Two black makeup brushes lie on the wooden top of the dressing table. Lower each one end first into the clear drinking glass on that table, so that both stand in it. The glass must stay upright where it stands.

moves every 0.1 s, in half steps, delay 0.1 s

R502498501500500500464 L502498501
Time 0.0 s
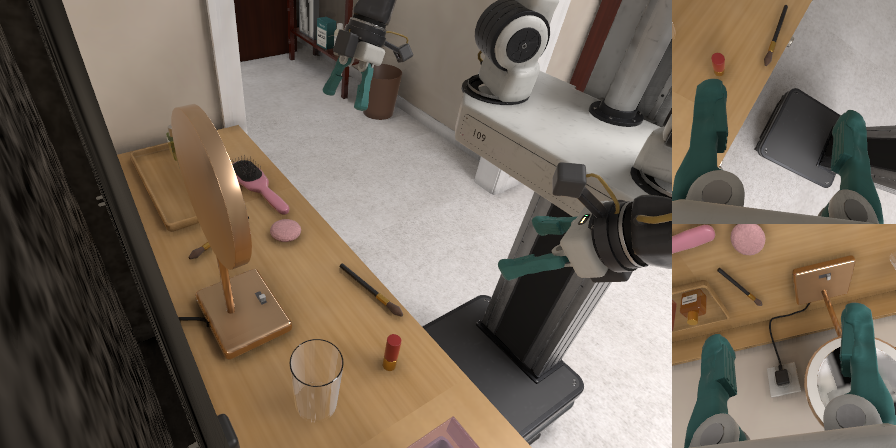C541 R504583434472591469562492422072e583493461 L556586348450568554565488575072e613497368

R494504501
R480512499
R454532499499498502500
R427552498499496504500
R410572496498492506500
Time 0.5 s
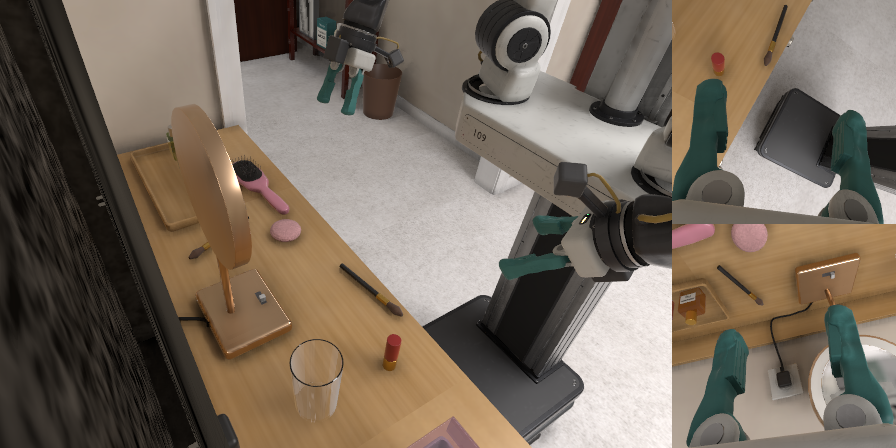C541 R499587433473591469563492422040e577493460 L556585348450568554565488575072e613497368

R404584497498488509500
R403590499497486510500
R403592501496484512500
R405592500494484513500
R403592501495482516500
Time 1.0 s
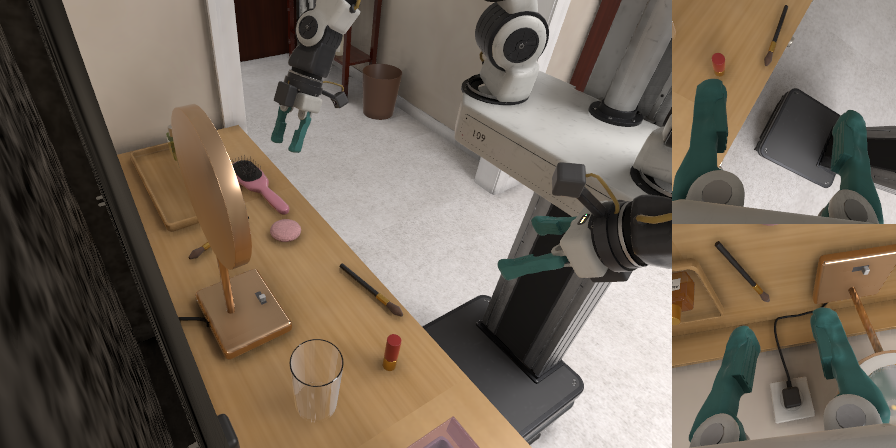C541 R476608432471589464571494430036e546502459 L556586348450568554565488575072e613497368

R406592498495484516500
R409594498494484513500
R423588494496488512500
R435582491497490510500
R456564490
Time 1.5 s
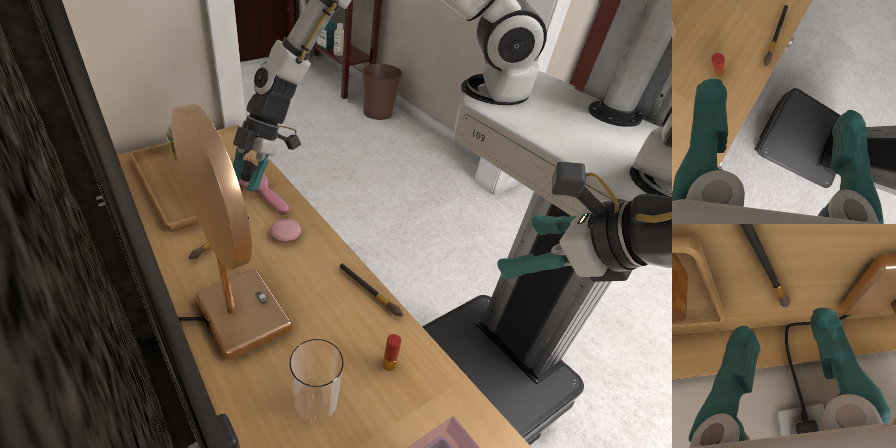C541 R455630431469584457580498440036e522524464 L556585348450568554565488575072e613497369

R476546491
R492524494
hold
hold
hold
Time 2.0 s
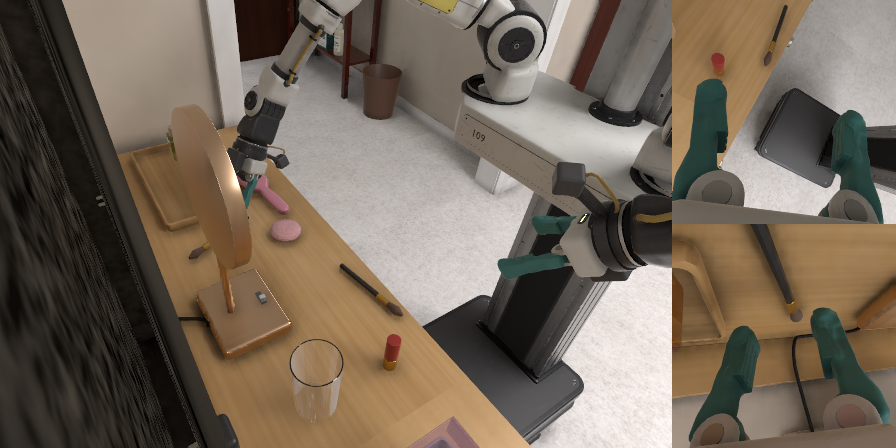C541 R450639430467584456580500441036e516535465 L556585348451568554565488575072e613497369

hold
hold
hold
R503496500
hold
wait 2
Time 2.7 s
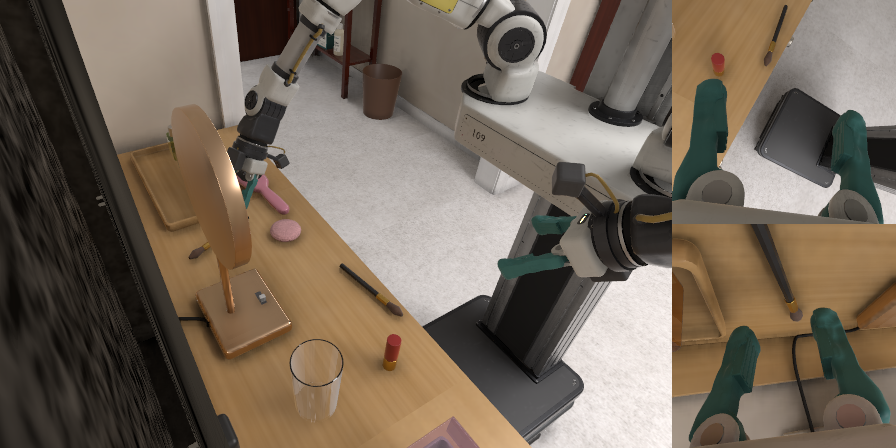C541 R450638430467583456580500441036e516535465 L556585348451568554565488575072e613497369

R501508498
R498522496
R497542495500498500500
R497552495
R498554496
R500546497
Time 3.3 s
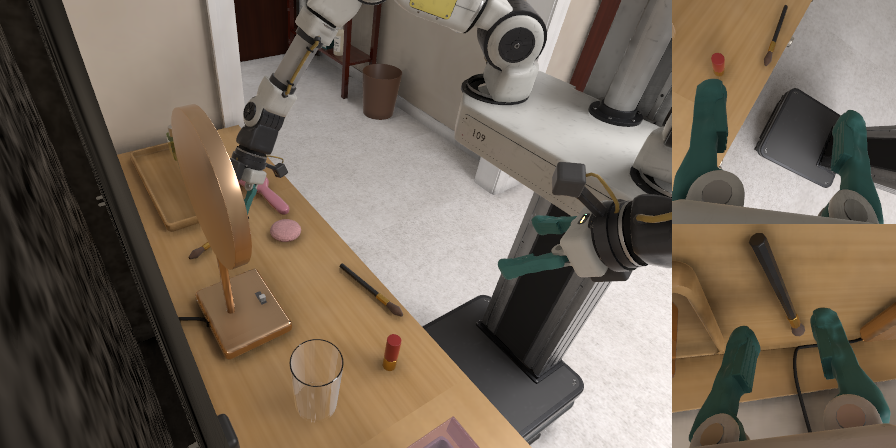C541 R450645429468584455581500441036e514541465 L556585348451568554565488575072e613497369

R501532498
R503518500
R502506501
hold
hold
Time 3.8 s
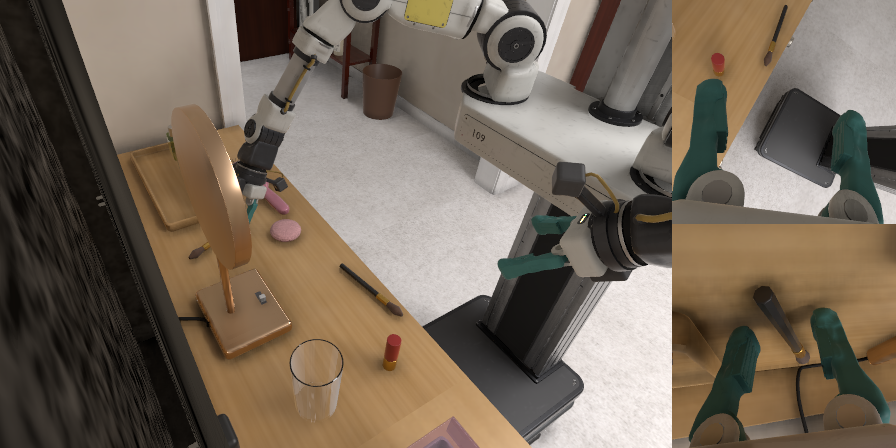C541 R449653428468584455581500441036e512547465 L556585348451568554565488575072e613497369

hold
R503498500499500502464
hold
hold
hold
hold
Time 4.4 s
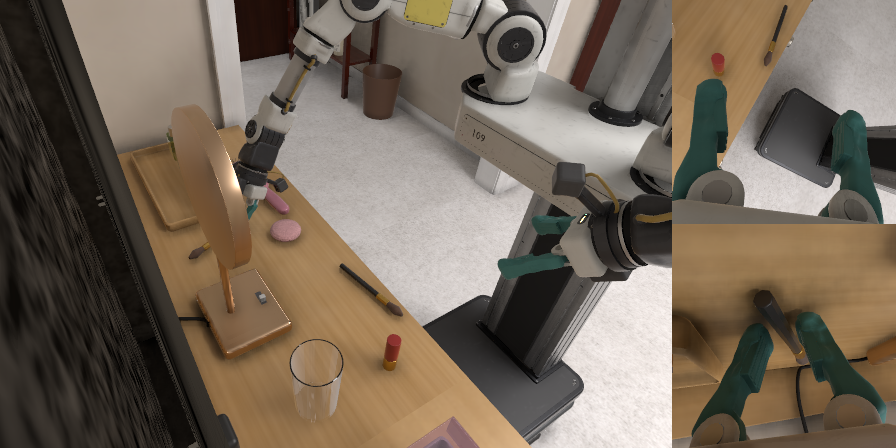C541 R450653428467583455581500441013e512548466 L556585348451568554565488575072e613497369

hold
R501490498
R503476500
R507450498
R514420496
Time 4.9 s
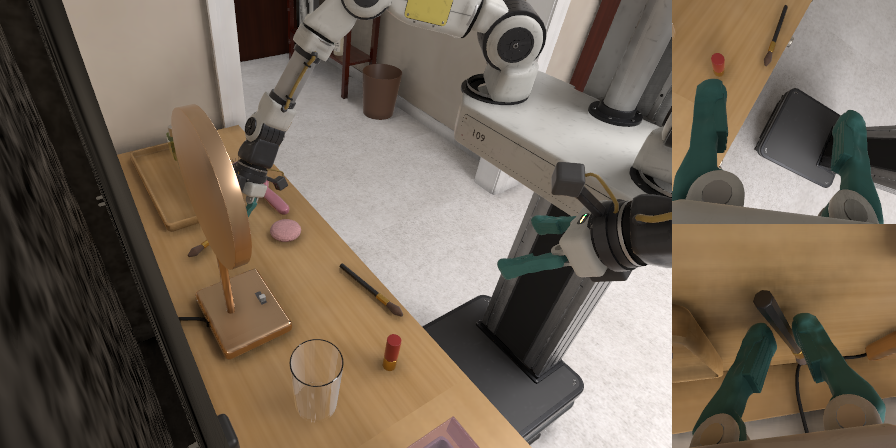C541 R450651428467583455581500441012e513546466 L556586348451568554565488575072e613497369

R531396487502494501500
R554384475503486505500e547394502
R574394460507472513500
R587412447512456523500
R587436437516442531500
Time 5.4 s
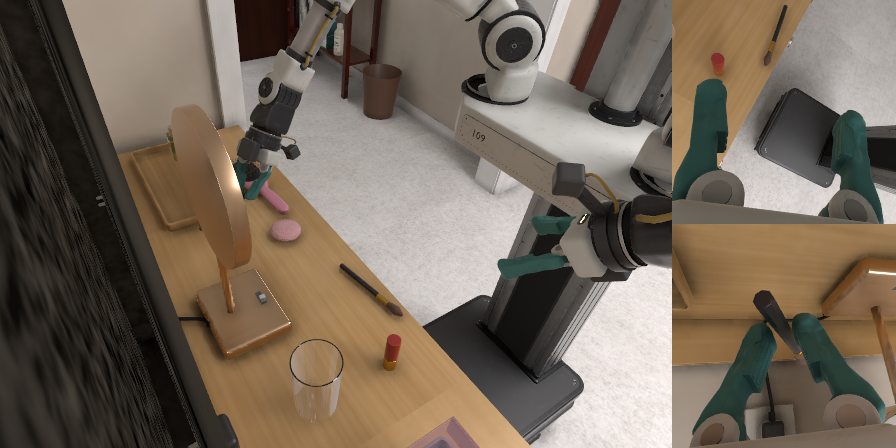C541 R460627423467582454587508451012e521526467 L556586348451568554565488575072e613497368

R585450430519432536500
R576460425520428539500
R572464422520426542500
R564466418520424545500
R558466419521426548500
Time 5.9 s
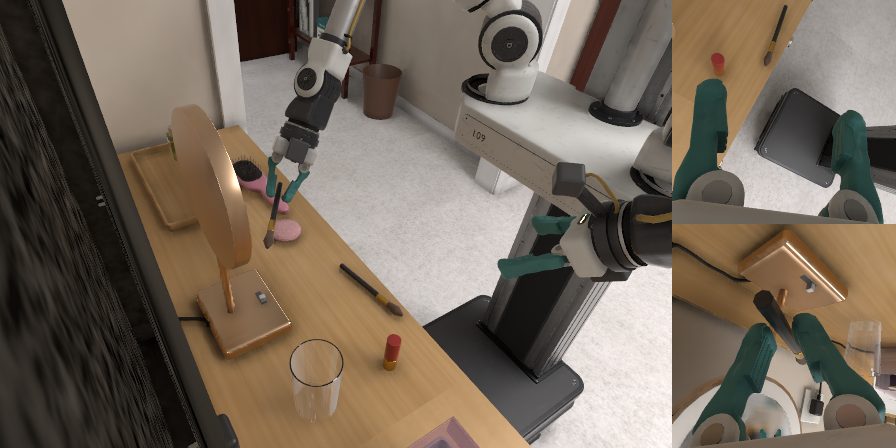C541 R478617406468580449592540505012e529517472 L556586348451568554565488575072e613497368

R553466416521426548500
R547466414521426548500
R541466412521426548500
R535464413518428548500
R531464412518430551500
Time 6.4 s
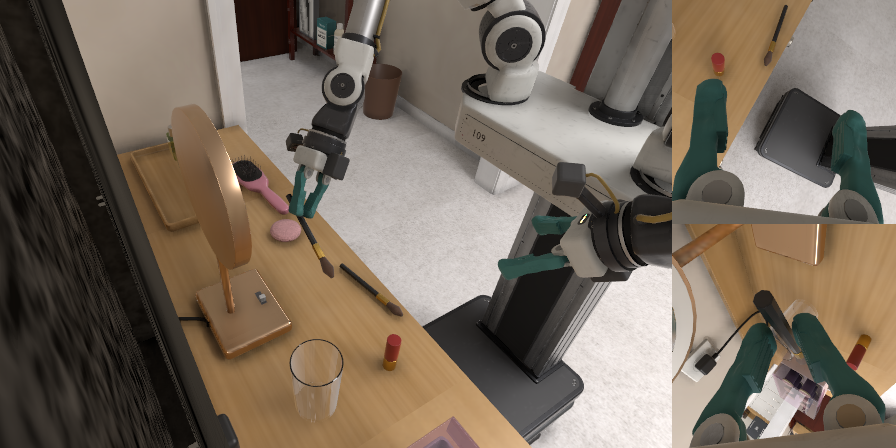C541 R489609386470577444550563559012e531513464 L556586348451568554565488575072e613497368

R528462409517430552500
R523460408517430552500
R519458407517430552500
R513458408517434552500
R510456405515434554500
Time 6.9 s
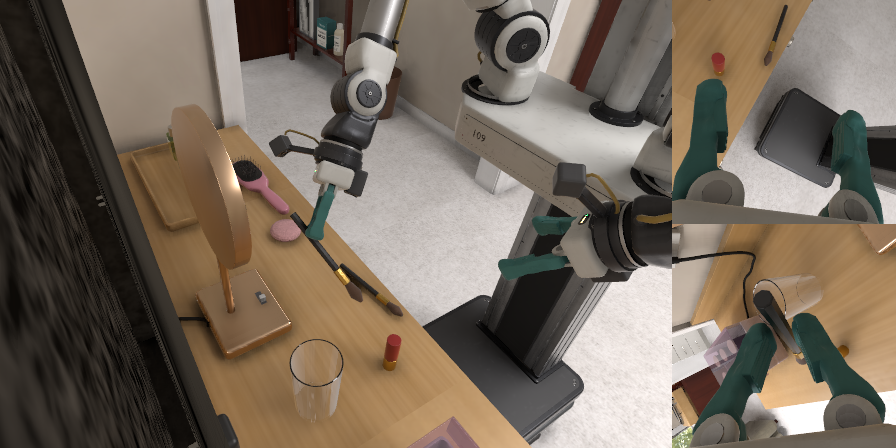C541 R494601365472573438482560578012e535510450 L556586348451568554565488575072e613497369

R506456404515434554500
R501456403514436555500
R496460401514436555500
R491464403513438557500
R488478410513442554500
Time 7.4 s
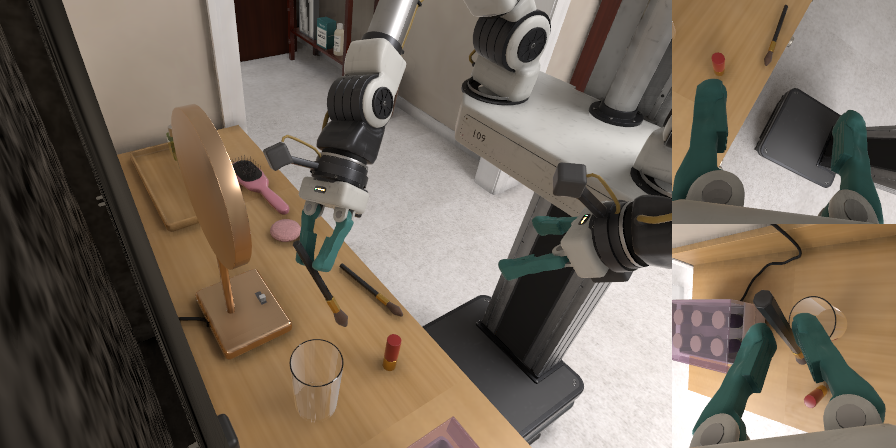C541 R495591341475570433423528558012e538513437 L556586348450568554565488575072e613497369

R485498423509450546500
R489516447506466533500
R493526477503482518500
R498522496
R499512504499498502500
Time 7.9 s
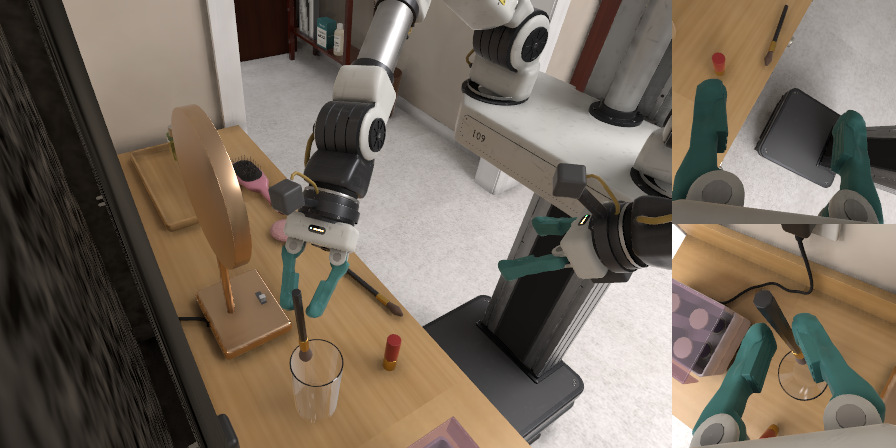C541 R492593327477568430405500531012e534522427 L556586348450568554565488575072e613497369

hold
hold
hold
hold
hold
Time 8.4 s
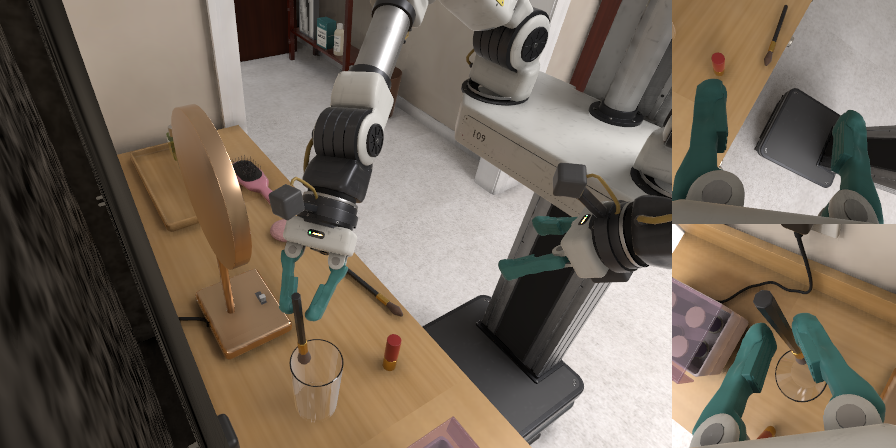C541 R492594327477567430405500531012e533523427 L556586348450568554565488575072e613497369

R500498503
hold
R499498504
hold
R502498504
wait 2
R500508503
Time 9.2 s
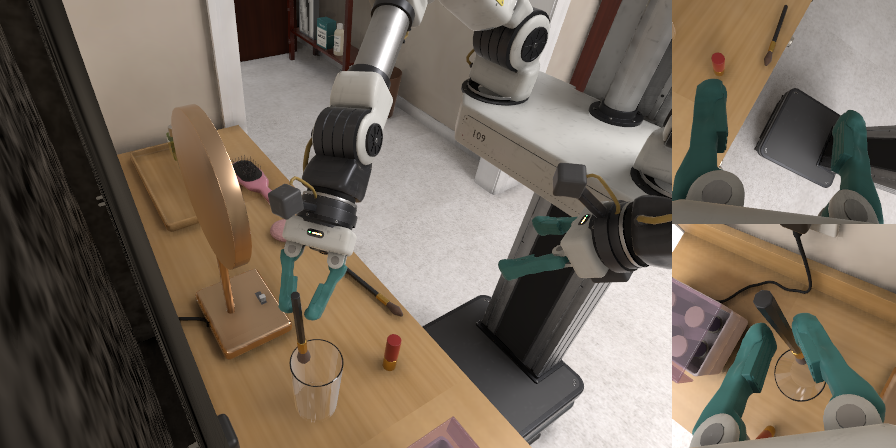C541 R492594327477567430405500531012e533523428 L556586348451568554565488575072e613497369

R501520506500502500500
R502542510
R504560511500502497500
R504574514
R504578514
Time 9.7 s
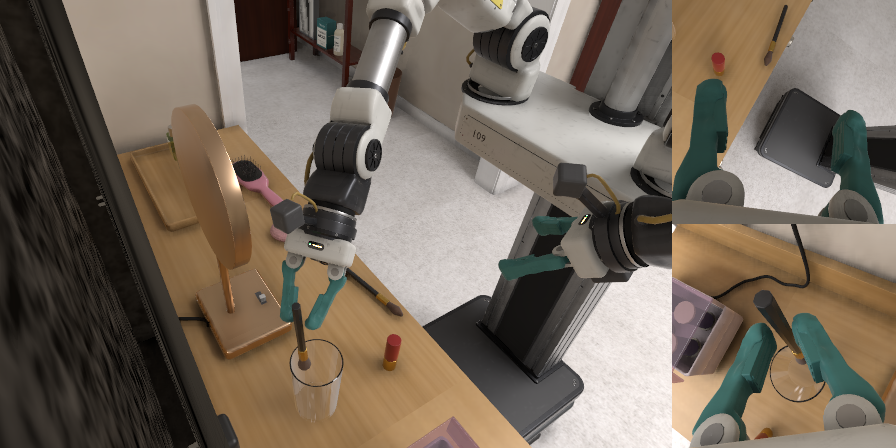C541 R492601328477567430405500532012e532526426 L556586348450568554565488575072e613497369

R506574515
R507568513
R506558512
R504544511
R502530507
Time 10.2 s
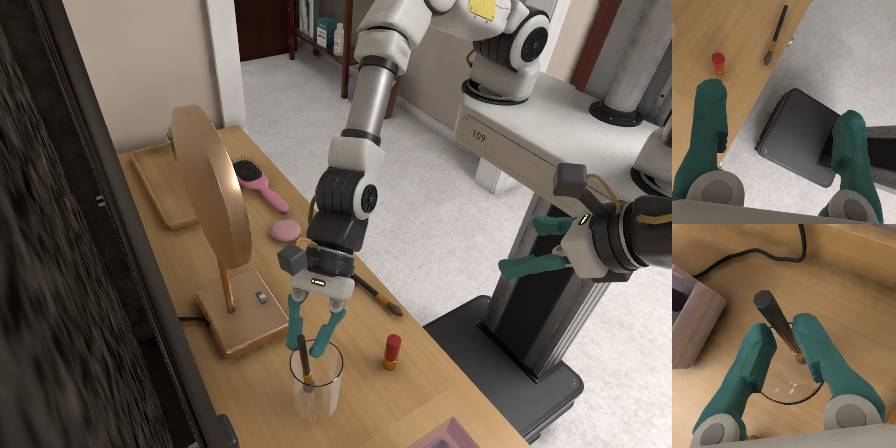C541 R493619331477567430405501532012e528535424 L556586348450568554565488575072e613497369

R501518506
R502508504
hold
hold
hold
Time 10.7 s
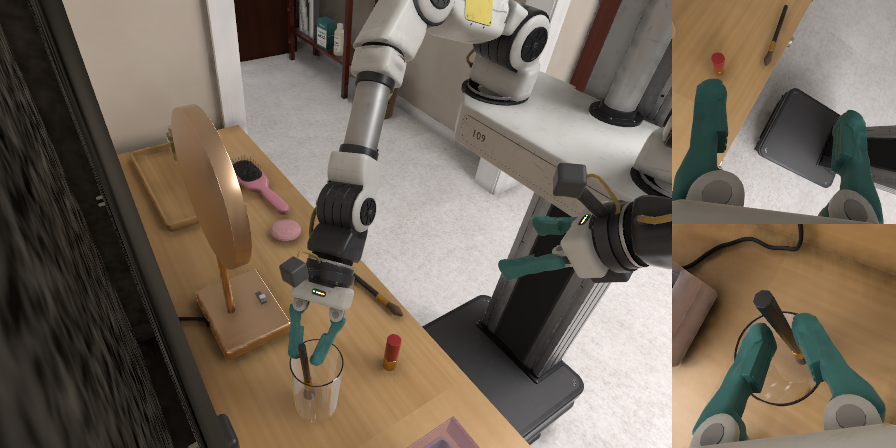C541 R493623332477567430405501532012e527537424 L556586348450568554565488575072e613497369

R502498501500500500523 L502498501500500500464
hold
hold
hold
hold
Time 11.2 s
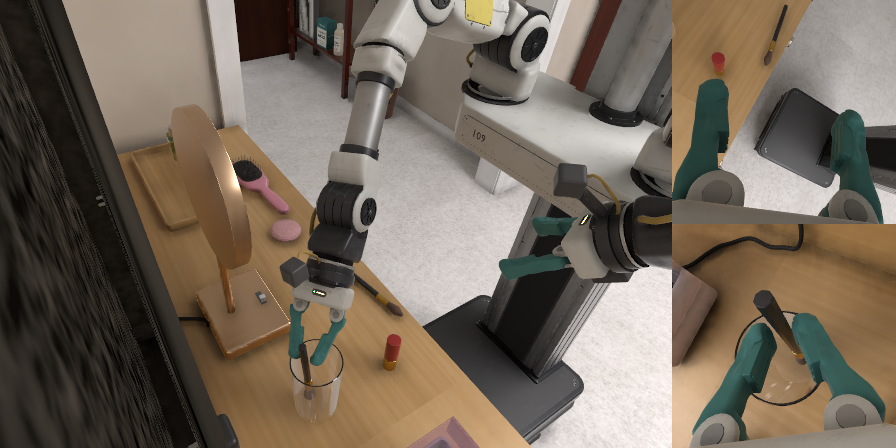C541 R493623332477568430405501532013e527537424 L556586348451568554565488575062e613497368

hold
R502494504 L499500504
R504484514 L491508514
R506472531 L480522528497500500500
R504454562 L464548548494502498500
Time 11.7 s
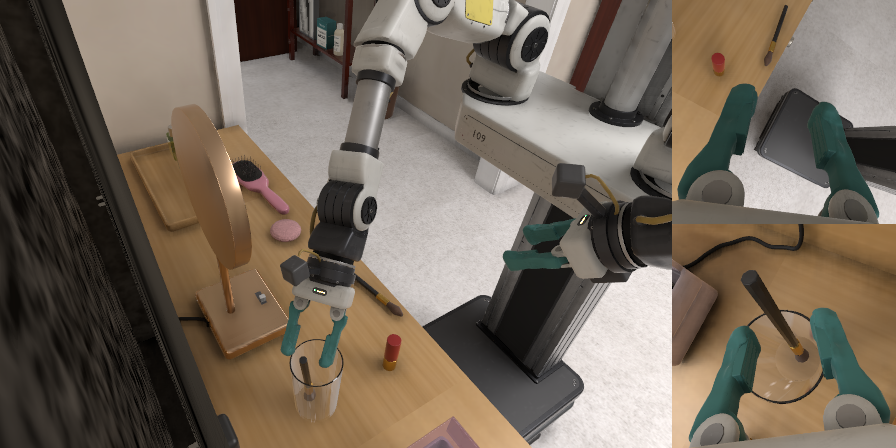C541 R493623332477568430405501532036e527536424 L555586348450568554565488575036e613497368

R500442595 L450570562490504497500
R491440622 L440590570484506495500
R487444634 L439602574479506494500
R483450638 L441608573476508491500
R483450638 L442608571476510491500
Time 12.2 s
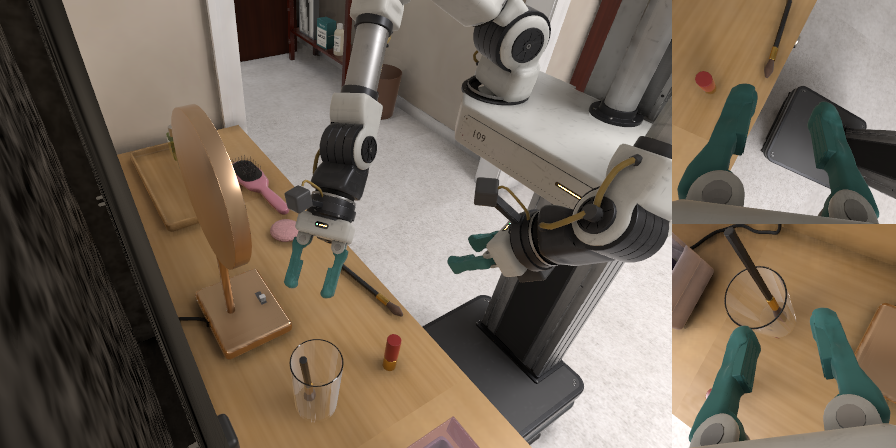C541 R493611354476567430405501532036e526522444 L544603361455574550568492573036e602501365

R482450640 L443608570476510491500
R483448635 L444608568478508492500
R487452621 L453600557481506495500
R492456599 L465586543487504497500
R496468569 L479562526
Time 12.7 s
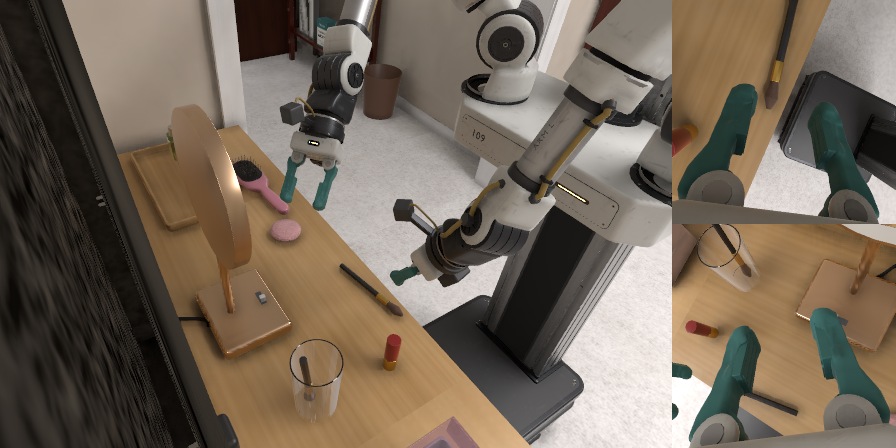C541 R489599386476568430405501532036e530517478 L530629377464584540573498568036e582515363

R497478544 L489542514
R499488520 L496520505
L500506500
hold
hold
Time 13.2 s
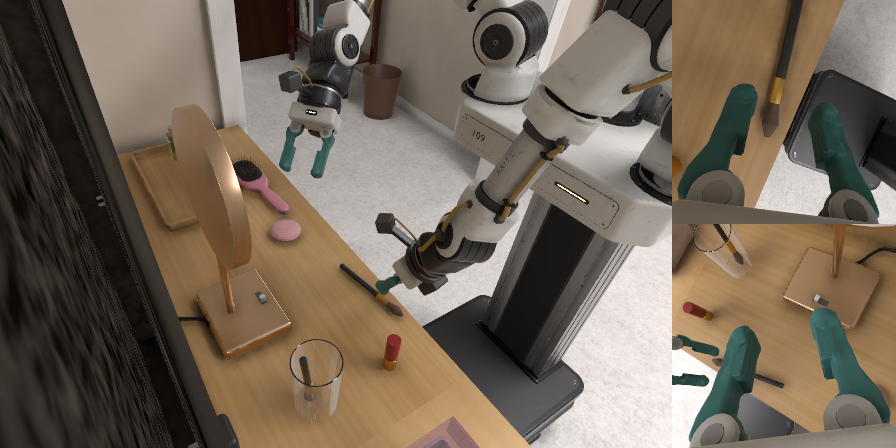C541 R488595396477567430405501532036e534519490 L527639381465586538574500568036e576522362

hold
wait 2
R504500498 L503498500
hold
hold
L503498500
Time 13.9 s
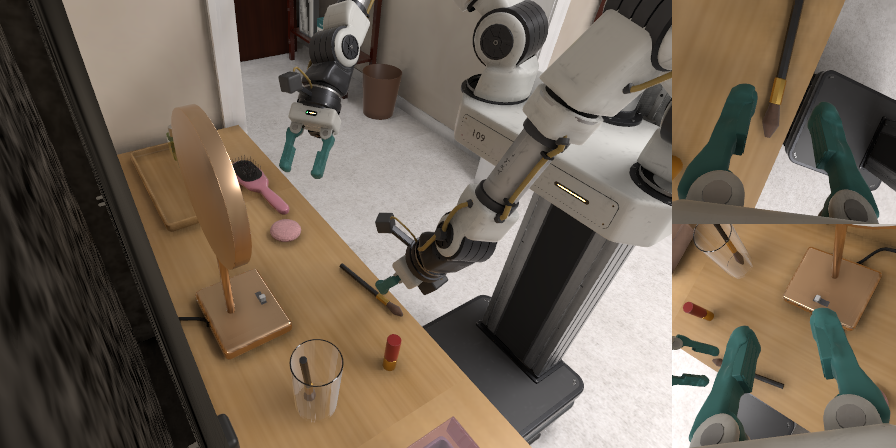C541 R488595396477567430405501532036e534519490 L527639381465586538574500568036e576522362

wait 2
L502510501
L500524503
L497542503
R503498497 L497554503498500499500
L499554502
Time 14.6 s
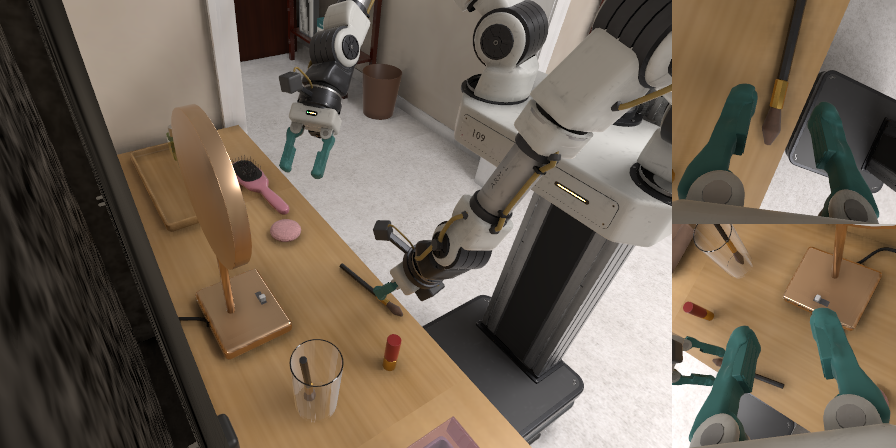C541 R488595396477567430405501532036e534519490 L526644382465586538574500568036e575526360

L502548501
L501532498
L501520498
hold
L503502500
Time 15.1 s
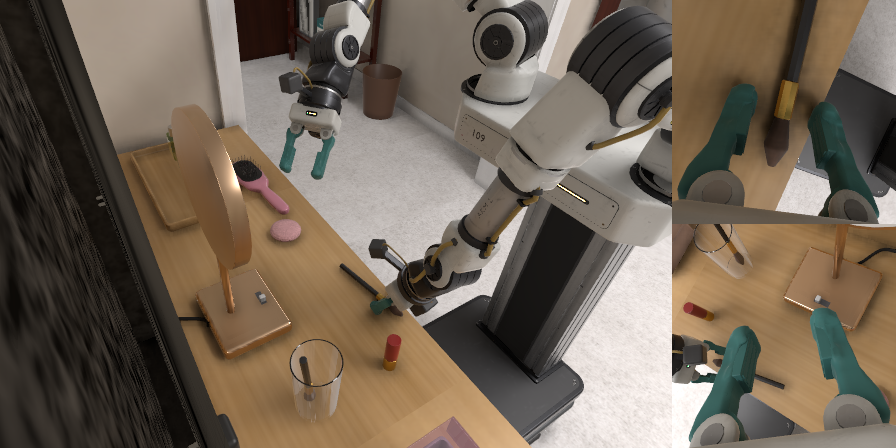C541 R488595395477567430405501532036e534519489 L526653382466586538574500568036e571535357

hold
hold
hold
L503498500500500500464
hold
hold
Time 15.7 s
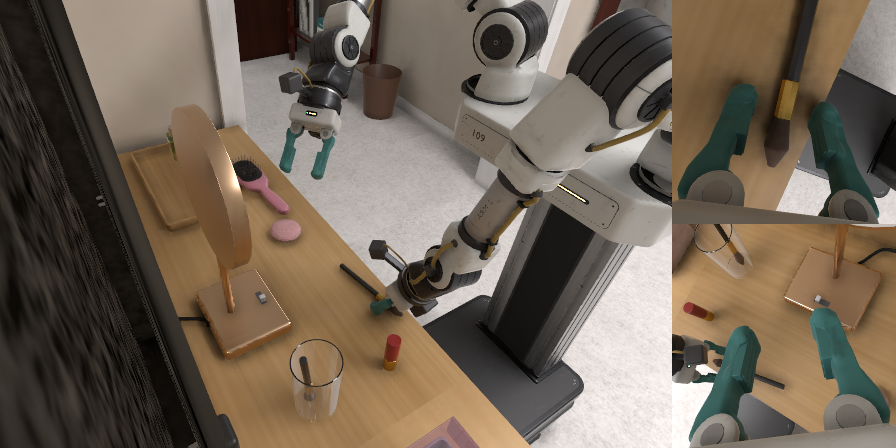C541 R488595395477567430405501532036e534519489 L526653382466586537574500568036e571535357

hold
hold
hold
hold
hold
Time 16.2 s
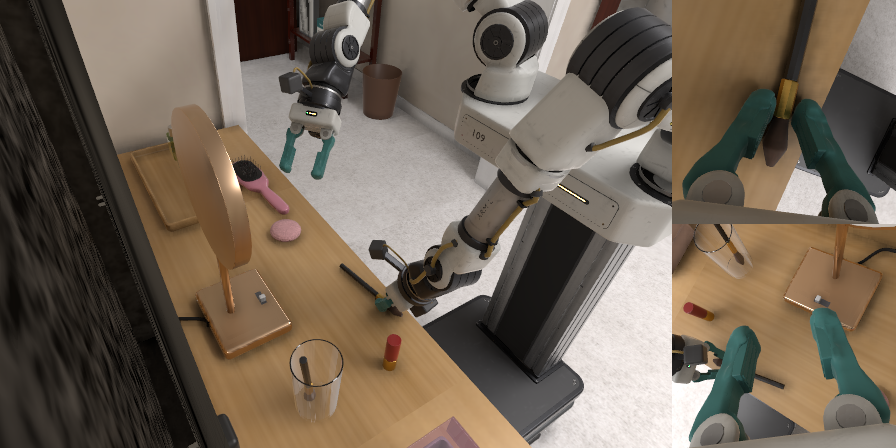C541 R488595395477567430405501532036e534519489 L526653382466586537574500568013e571535357

L500490500
L498478499
L488456493503496500500
L474434484507488498500
L463420475513470493500
L457418473523446488500
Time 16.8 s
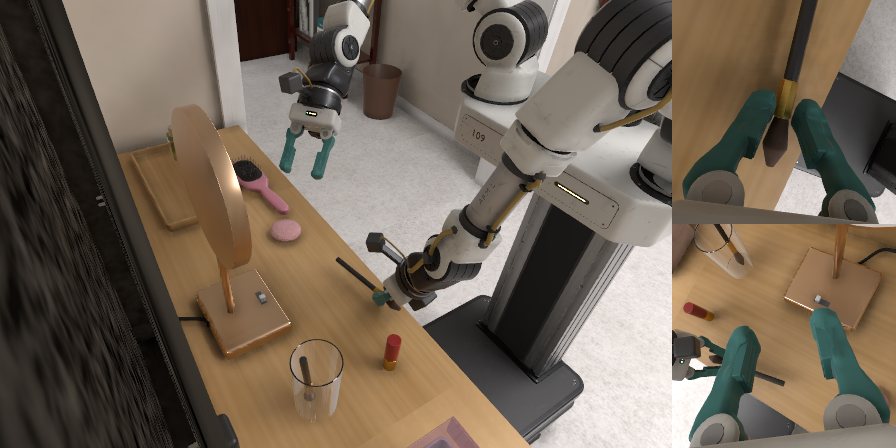C541 R488595395477567430405501532036e534519489 L523646380465586538572498570012e572530360

L457424473532430482500
L462432474539422480500
L465436474542420480500
L469440472542418480500
L472442474545418480500
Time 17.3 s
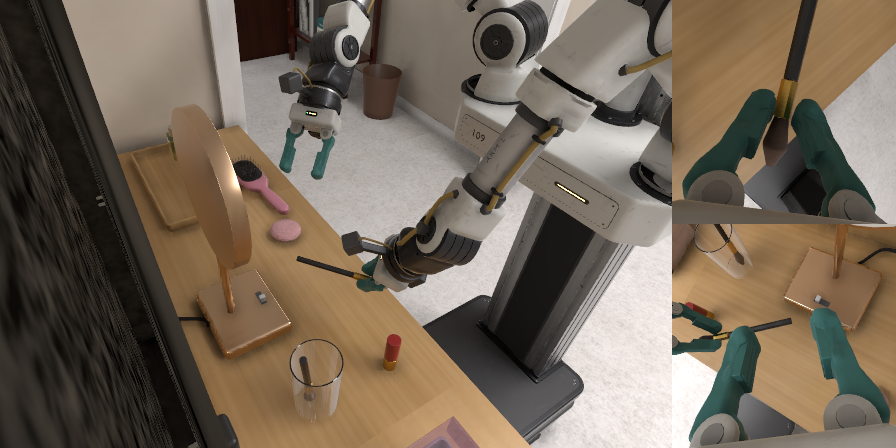C541 R488595395477567430405501532036e534519489 L514629374456581538525470592012e576520365

L475444474546418481500
L475446474548420482500
L476448473551420482500
L477448474552422483500
L480446474554424485500
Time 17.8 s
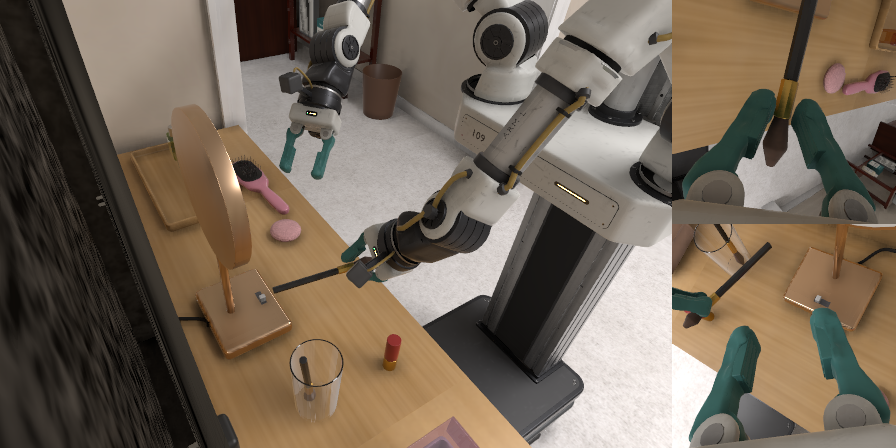C541 R488595395477567430405501532036e534519489 L507617368445576535461439569012e581515367

L481446472555424486500
L483448473557424487500
L484450472559424488500
L484448472559426488500
L487448471561428488500
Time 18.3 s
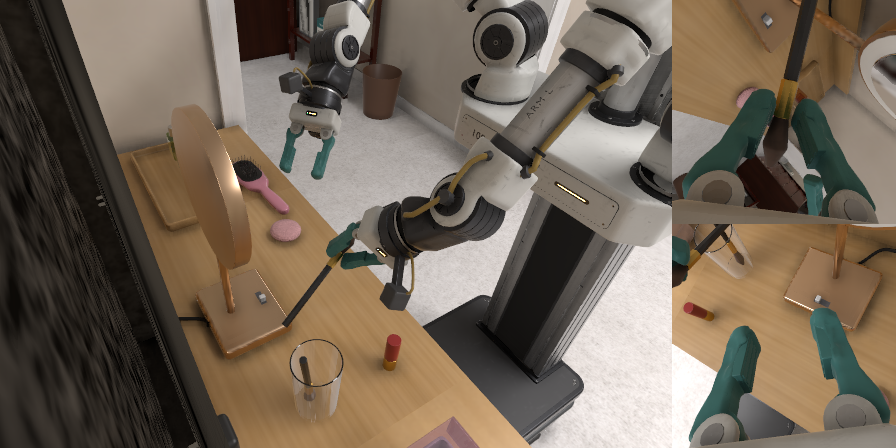C541 R488595395477567430405501532036e534519489 L502605362433568529429430502012e585510367

L488448470563430492500
L490450468565430493500
L492452465565430496500
L493452461567432497500
L497456456567434497500
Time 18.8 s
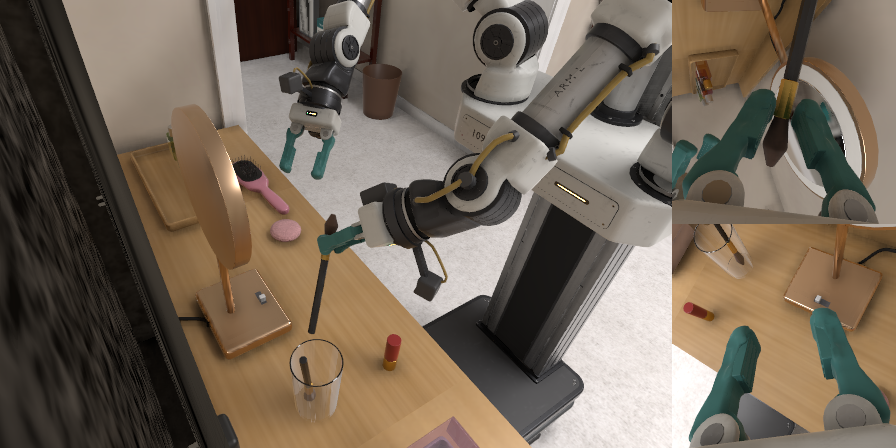C541 R488595395477567430405501532036e534519489 L499593354423561520445453431012e590507367

L499474453557446500500
L505510450538464500500
L507536457520482501500
L504540473
L504528488
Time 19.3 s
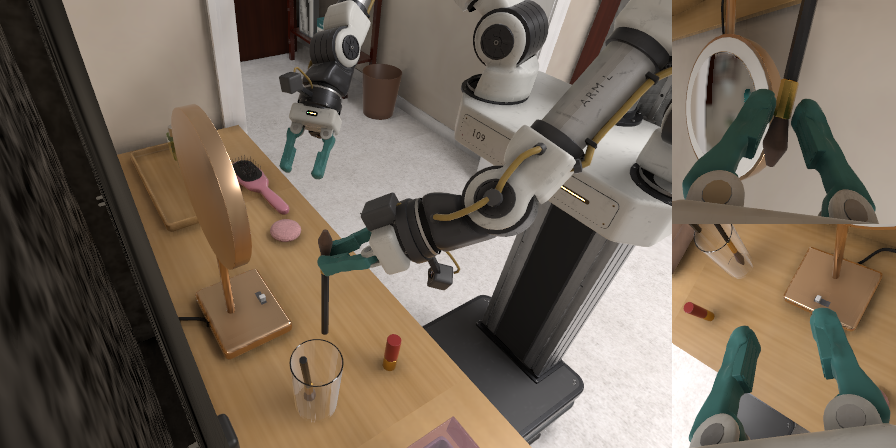C541 R488595395477567430405501532036e534519489 L499591344417555513476487404012e591507364

hold
L504502501
hold
hold
L503508500
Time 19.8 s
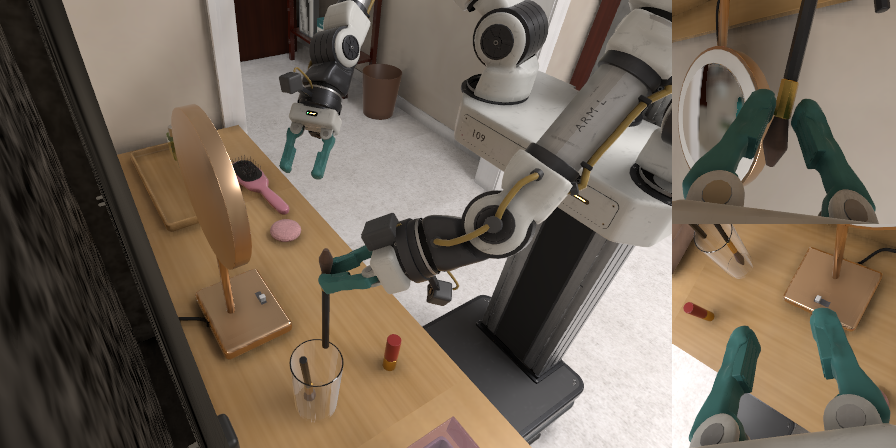C541 R488595395477567430405501532036e534519489 L499595342417555512477487404012e589509362

L501522498
L501542496
L501560493
L505574491498498499500
L504578488
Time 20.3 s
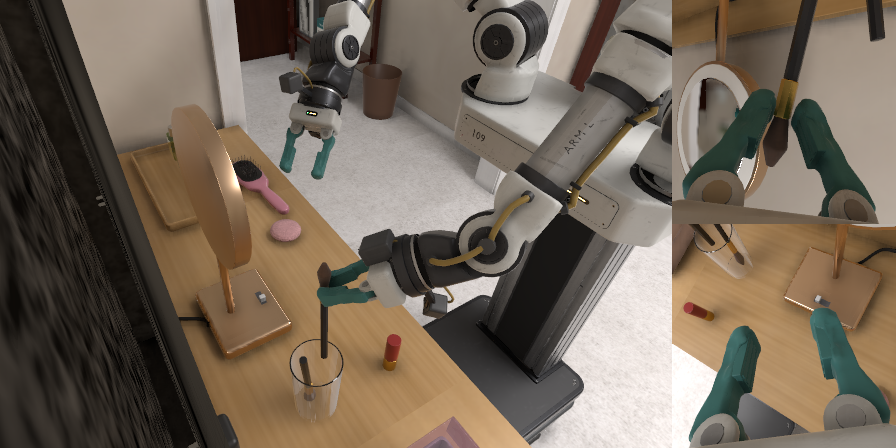C541 R488595395477567430405501532036e534519489 L498602341417555513477487404012e586513360

L504574488
L506568489
L505556491
L505546494
L504530495
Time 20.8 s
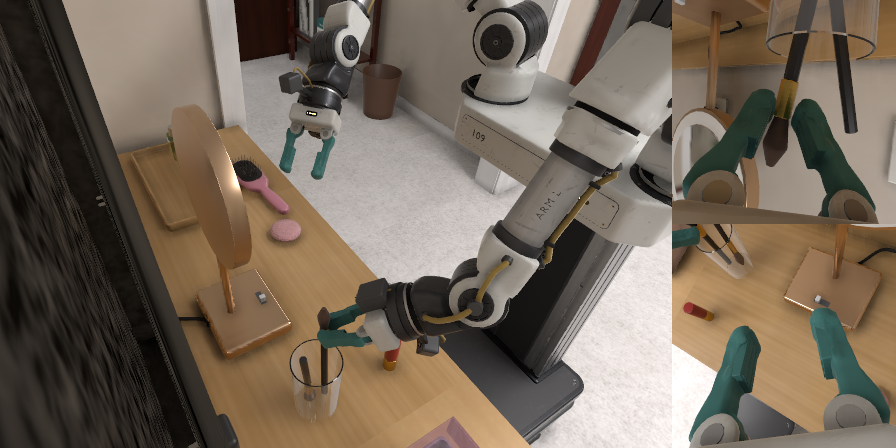C541 R488595395477567430405501532036e534519489 L499619339418555512477487404012e578524355

L504518498
L501506498
hold
hold
hold
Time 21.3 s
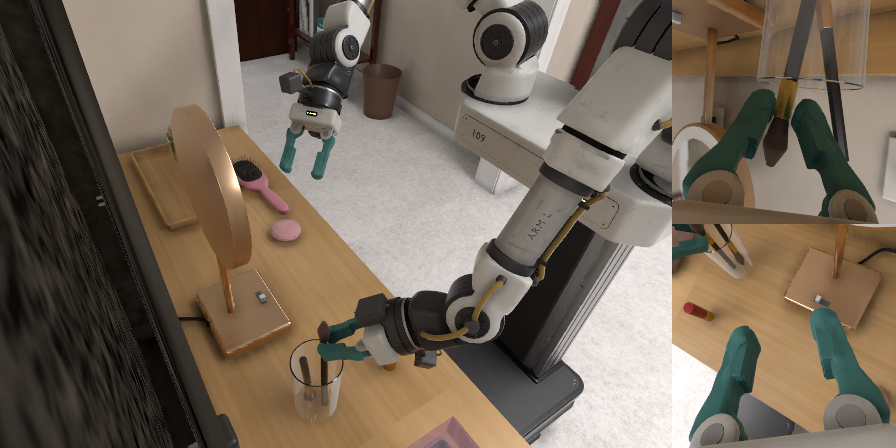C541 R488595395477567430405501532036e534519489 L499624338418555512478487403012e577528354

L503498500500500500540
L503498500500500500540
L503498500500500500540
L503498500500500500540
L503498500500500500540
L502498501502500501536
hold
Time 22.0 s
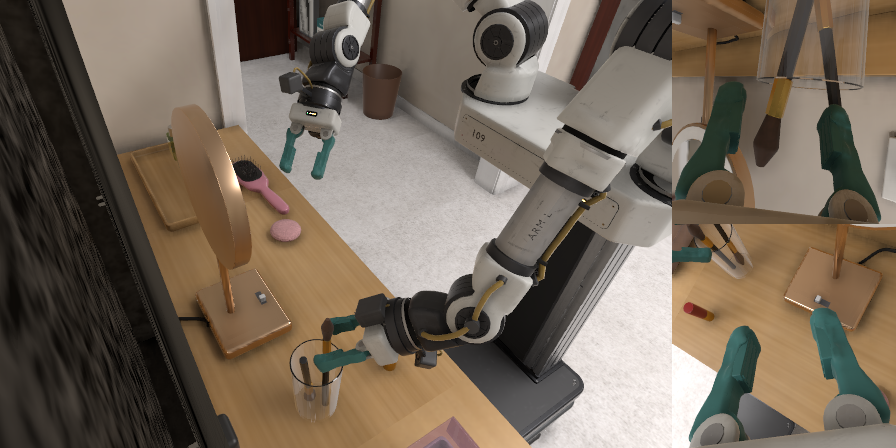C541 R488595395477567430405501532036e534519490 L499624338418556512477487403053e577528354

hold
L503498500
hold
L508494499
L520484498
L538468495
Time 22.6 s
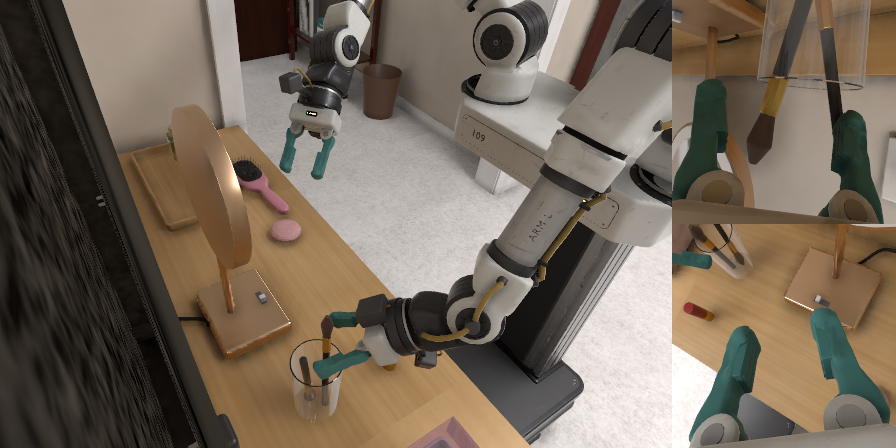C541 R488595395477567430405501532036e534519490 L499623338417555512478487403072e577528354

L559448491
L577434488
L587426488
L587428488500502500500
L576436489
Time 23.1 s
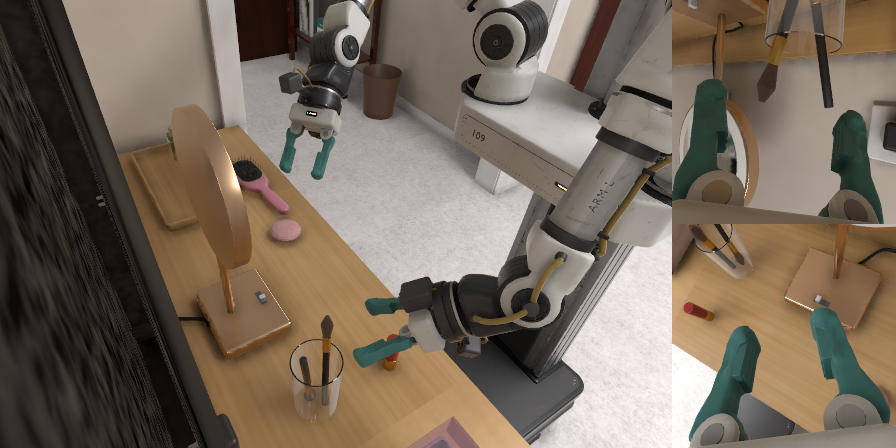C541 R488595395477567430405501532036e534519490 L513612336417555511478487403072e587515355

R502498501 L559450491
L541466494
L523482498
hold
L503496500
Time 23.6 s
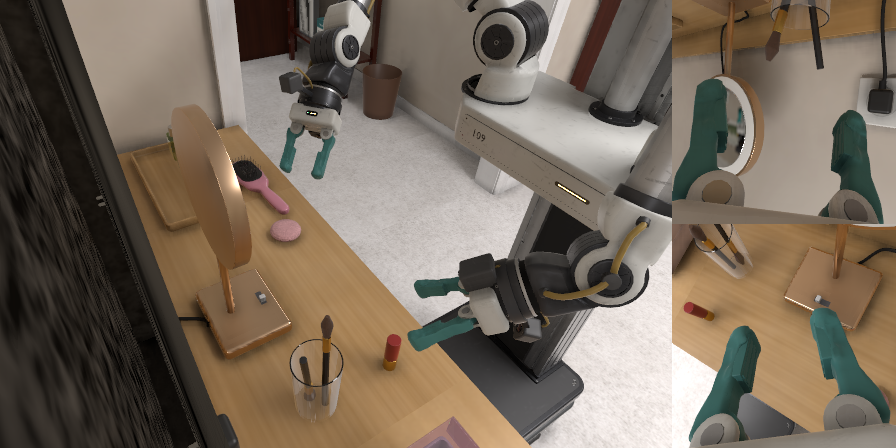C541 R488595395477567430405501532036e534519490 L525602334417555512477487403072e596506359

hold
hold
hold
L503498500
hold
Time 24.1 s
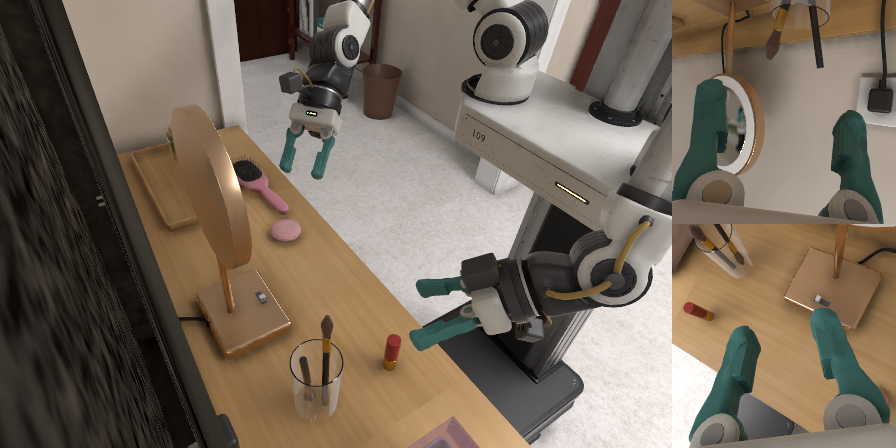C541 R488595395477567430405501532036e534519490 L526601334417555512477487404072e597506359

hold
hold
hold
hold
hold
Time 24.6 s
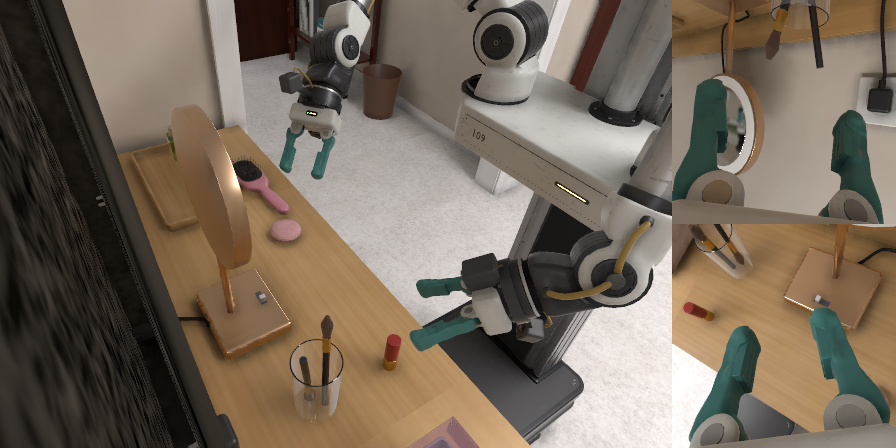C541 R488595395477567430405501532036e534519490 L526601334417555512477487404072e597506359

done
